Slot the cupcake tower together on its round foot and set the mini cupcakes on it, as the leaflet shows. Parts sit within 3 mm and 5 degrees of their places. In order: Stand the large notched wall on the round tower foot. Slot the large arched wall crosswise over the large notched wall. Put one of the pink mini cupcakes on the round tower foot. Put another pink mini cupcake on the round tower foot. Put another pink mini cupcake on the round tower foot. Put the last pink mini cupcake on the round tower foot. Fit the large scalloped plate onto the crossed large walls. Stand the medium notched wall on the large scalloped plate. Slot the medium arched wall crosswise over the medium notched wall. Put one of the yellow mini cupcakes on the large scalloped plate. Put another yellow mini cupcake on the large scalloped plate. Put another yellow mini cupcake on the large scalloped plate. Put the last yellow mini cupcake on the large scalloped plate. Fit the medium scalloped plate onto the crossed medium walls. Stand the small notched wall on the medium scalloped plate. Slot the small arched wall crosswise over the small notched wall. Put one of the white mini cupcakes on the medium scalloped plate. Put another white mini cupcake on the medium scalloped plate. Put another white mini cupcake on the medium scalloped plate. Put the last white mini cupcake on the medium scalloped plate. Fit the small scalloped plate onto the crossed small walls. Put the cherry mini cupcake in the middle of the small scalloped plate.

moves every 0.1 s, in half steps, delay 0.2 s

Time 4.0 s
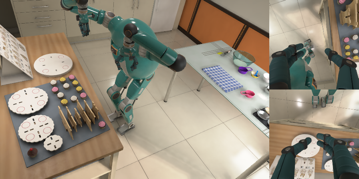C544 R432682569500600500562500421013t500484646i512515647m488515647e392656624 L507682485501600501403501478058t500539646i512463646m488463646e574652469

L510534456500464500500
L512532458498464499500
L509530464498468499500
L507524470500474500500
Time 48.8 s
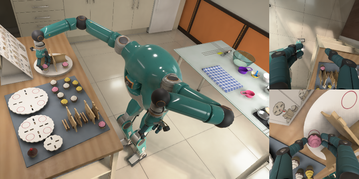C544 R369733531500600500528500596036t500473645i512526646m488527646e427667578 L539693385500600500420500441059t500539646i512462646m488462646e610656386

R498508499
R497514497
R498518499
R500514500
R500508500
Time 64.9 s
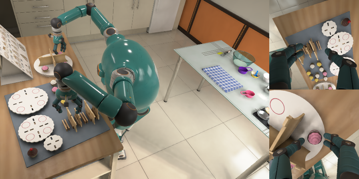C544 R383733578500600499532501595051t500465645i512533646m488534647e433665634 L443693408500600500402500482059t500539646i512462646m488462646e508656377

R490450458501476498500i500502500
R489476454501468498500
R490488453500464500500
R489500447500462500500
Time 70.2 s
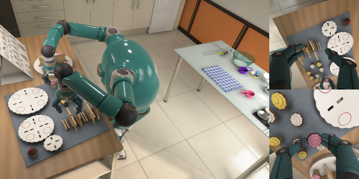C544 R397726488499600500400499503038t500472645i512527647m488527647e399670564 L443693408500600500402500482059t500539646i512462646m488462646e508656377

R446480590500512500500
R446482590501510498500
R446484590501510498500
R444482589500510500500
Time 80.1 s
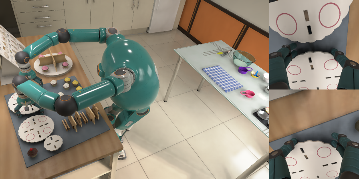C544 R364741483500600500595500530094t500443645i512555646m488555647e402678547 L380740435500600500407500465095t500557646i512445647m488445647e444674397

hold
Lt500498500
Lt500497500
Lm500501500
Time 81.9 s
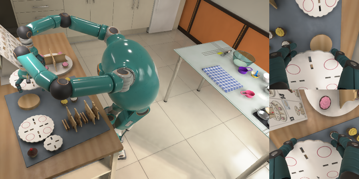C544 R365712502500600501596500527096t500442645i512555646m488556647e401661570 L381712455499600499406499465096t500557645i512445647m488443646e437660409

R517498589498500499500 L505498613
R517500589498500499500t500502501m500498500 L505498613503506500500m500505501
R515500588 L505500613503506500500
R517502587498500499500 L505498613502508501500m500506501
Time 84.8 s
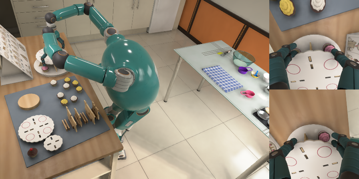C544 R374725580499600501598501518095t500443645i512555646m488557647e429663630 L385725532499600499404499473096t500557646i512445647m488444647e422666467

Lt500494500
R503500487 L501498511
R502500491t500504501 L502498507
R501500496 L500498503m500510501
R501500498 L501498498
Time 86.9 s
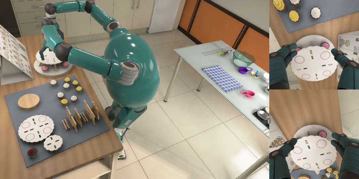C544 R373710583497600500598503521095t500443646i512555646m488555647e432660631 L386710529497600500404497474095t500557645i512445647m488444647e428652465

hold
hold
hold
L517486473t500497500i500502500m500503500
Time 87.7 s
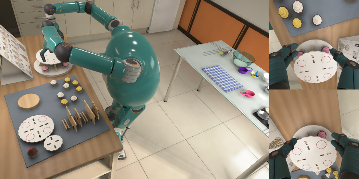C544 R373712583499600500598501521095t500443646i512555646m488555647e432661630 L391709521498600501403498474082t500550646i512450647m488451647e430649459

L551472410t500497500i500505500m500505500
L551474410500502497500t500495500i500504500m500504500
L550474412t500501500i500505500m500506500
L550474412498502499500t500492499i500511499m500511499
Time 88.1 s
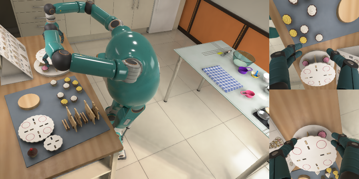C544 R373712583499600500598501521095t500443646i512555646m488555647e432661630 L401704502498600501403498475066t500543646i512460647m488459647e434643437

L550472412498502499500t500497500i500502500m500502500
L551472410t500498500i500497500m500498500
L551474410i500495500
L551474410498502499500
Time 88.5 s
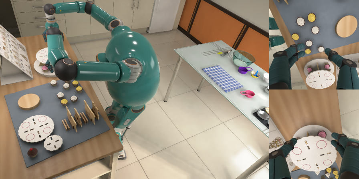C544 R373712583499600500598501521095t500443646i512555646m488555647e432661630 L412698483498600501403498477055t500538645i512466647m488466646e443640417

L550474412
L550472412500502497500e582486433
L550472412500502497500
L551474410
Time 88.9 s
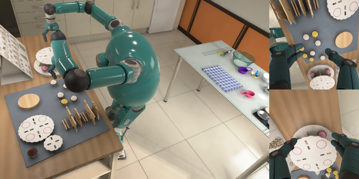C544 R373712583499600500598501521095t500443646i512555646m488555647e432661630 L423693464498600500403498478059t500539645i512462646m488463646e457638400

L551476410498502499500
L551474410498502499500
L550474412
L551474410498502499500
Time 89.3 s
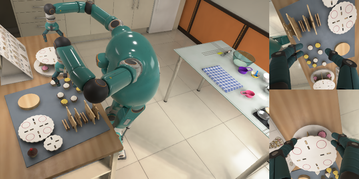C544 R373712583499600500598501521095t500443646i512555646m488555647e432661630 L434687444499600501402499479059t500539645i512462646m488463646e478637387

L551474410
L551474413
L551474413500502497500
L547476422
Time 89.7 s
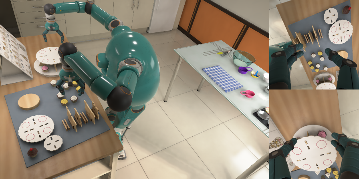C544 R373712583499600500598501521095t500443646i512555646m488555647e432661630 L445682425499600500402499480059t500539645i512462646m488463646e500637380

L537480437
L521490463
hold
hold
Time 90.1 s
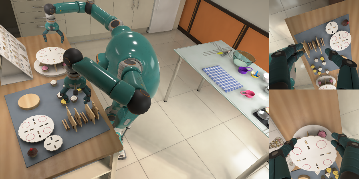C544 R373712583499600500598501521095t500443646i512555646m488555647e432661630 L453677410499600501402499481059t500539645i512462646m488463646e518638379

hold
B500500501
B497502508
B493504522
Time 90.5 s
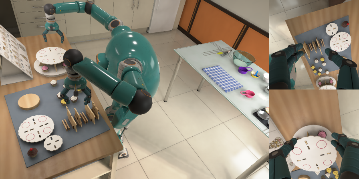C544 R373712583499600500598501521095t500443646i512555646m488555647e432661630 L454677409500600500402500481059t500539645i512462646m488463646e519638380

B488507538
B484509552
B481511562
B479511568
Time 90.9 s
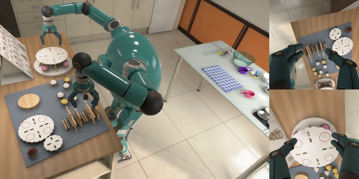C544 R372712571499600500596501529095t500443646i512555646m488555647e428661624 L466677404500600500404500473059t500539645i512462646m488463646e530638379

B478511571
L502498501 B479511569
B480511564
B483509554
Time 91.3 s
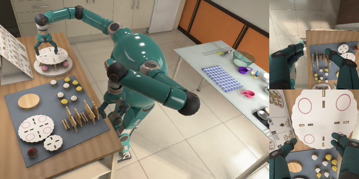C544 R373712543499600500589501545095t500443646i512555646m488555647e418661603 L495677395499600500410500457059t500539645i512462646m488463646e566638384

B487507541
B492505527
hold
hold
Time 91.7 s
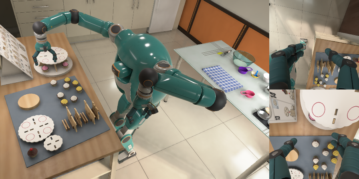C544 R379711516499600500580501560095t500443646i512555646m488555647e413661585 L525677392499600500419499442059t500539645i512462646m488463646e596638393

hold
hold
hold
hold
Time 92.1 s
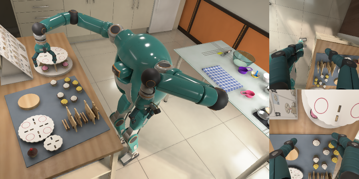C544 R379712515499600500579501561095t500443646i512555646m488555647e412661582 L526677392500600500419500441059t500539645i512462646m488463646e599638394

hold
hold
R516502474t500505500i500495500m500496500
R536502447t500513500i500487500m500489500
R548504426501502498500m500489500
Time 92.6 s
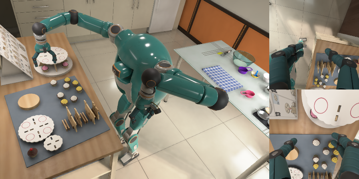C544 R379712515499600499579501561095t500443646i512555646m488555647e412661582 L526677392499600500419500441059t500539645i512462646m488463646e599638394

R553504417i500488500m500488500
R558504411501502498500t500504500i500488500m500488500
R560504412501502498500t500503500i500488500m500488500
R560506412500502497500t500505500i500488500m500488500
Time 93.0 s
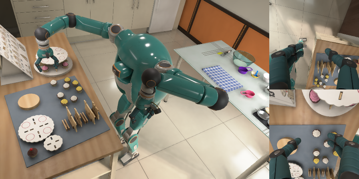C544 R389712501499600500580500560071t500455646i512543646m488544647e409663572 L526677392500600500419500441059t500539645i512462646m488463646e599638394

R559506414500502497500t500510500i500488500m500488500
R557506412501502498500t500512500i500488500m500488500
R557504412501502498500t500512500i500488500m500487500
R560504412t500512500i500490500m500489500
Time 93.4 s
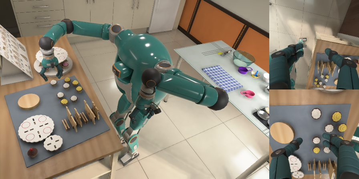C544 R402713482501600501581499559051t500461646i512528646m488530647e407666555 L526677392500600500419500441059t500539645i512462646m488463646e599638394

R559504414500502497500t500512500i500495500m500494500
R557504412t500507500i500499500m500498500
R557504412t500502499i500497499m500496499
R559506414501502498500t500503500i500499500m500498500
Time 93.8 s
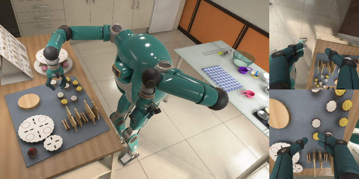C544 R414714463502600502582497558023t500476646i512517647m488517647e409668536 L526677392500600500419500441059t500539645i512462646m488463646e599638394

R559504414t500503499m500498499
R557504415i500499500
R552506421498502499500t500503500i500499500m500501500
R537516443t500501500m500499500
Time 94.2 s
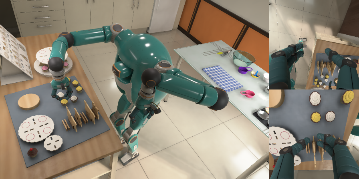C544 R427715444504600503582495557017t500481645i512515646m488515647e416668516 L526677392500600500419500441059t500539645i512462646m488463646e599638394

R521522465t500501500i500499500m500498500
R509516486500500500500t500501500i500501500m500500501
R503506497t500502500i500498500m500499500
hold
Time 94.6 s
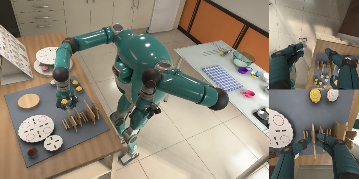C544 R435718431504600503583495556014t500483645i512514646m488514646e424668504 L526677392500600500419500441059t500539645i512462646m488463646e599638394

R500500500t500500501i500501500m500501500
R500502500
R500514500
R502526501
R502530501
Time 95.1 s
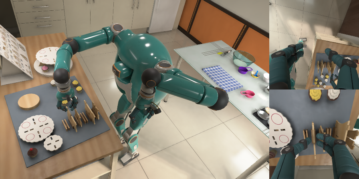C544 R435719431504600503583495556013t500484646i512514646m488514647e425668503 L526677392499600500419500441059t500539645i512462646m488463646e599638394

R500526500
R500516500
hold
hold
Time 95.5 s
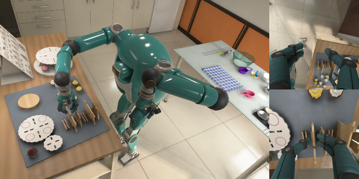C544 R436725431504600503583495556014t500484646i512515646m488515647e424671504 L526677392499600500419500441059t500539645i512462646m488463646e599638394

Rt500505500i500496500m500496500
Rt500506500m500495500
Rt500506500i500495500m500495500
Rt500506500i500495500m500495500
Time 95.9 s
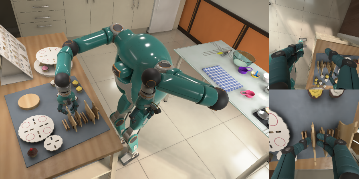C544 R436725431504600503583495556014t500484646i512515646m488515647e424672504 L526677392499600500419500441059t500539645i512462646m488463646e599638394

Rt500506500i500495500m500495500
Rt500502499i500499500m500499499
Rt500507496i500496498m500494497
Rt500513493i500491496m500490495
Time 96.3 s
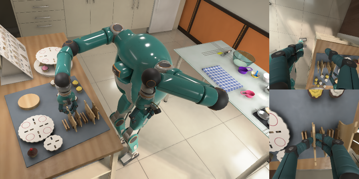C544 R436725431504600503583495556003t500490647i512510647m488510648e424672504 L526677392499600500419500441059t500539645i512462646m488463646e599638394

Rt500517491i500488494m500487494
hold
Ri500488495m500487494
hold
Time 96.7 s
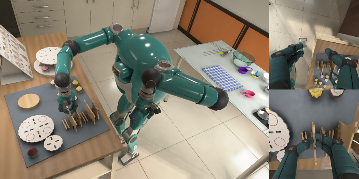C544 R436725431504600503583495556001t500492645i512509646m488509646e424672504 L526677392499600500419500441059t500539645i512462646m488463646e599638394

hold
R500476500
R499448502
R492426516
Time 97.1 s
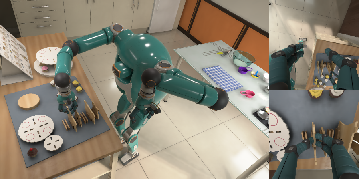C544 R436725431504600503583495556001t500492645i512509646m488509646e424672504 L526677392499600500419500441059t500539645i512462646m488463646e599638394

R483422536500502500500
R470442564
R458470585500502500500e451472584
R454486597e451476597
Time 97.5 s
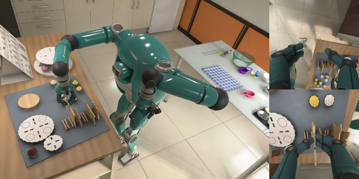C544 R433710436504600502583495556001t500492645i512509646m488509646e422665507 L527677392499600500419500441059t500539645i512462646m488463646e599638394

R454486597501502498500
R454490597501502498500
R452488598501502498500
R452486598500502500500
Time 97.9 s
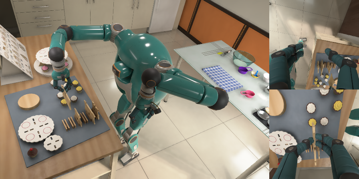C544 R423707457504600502584495554001t500492645i512509646m488509646e412660526 L526677392499600500419500441059t500539645i512462646m488463646e599638394

R454488597500504500500
R454488597
R454488597503502500500
R454488597503502500500
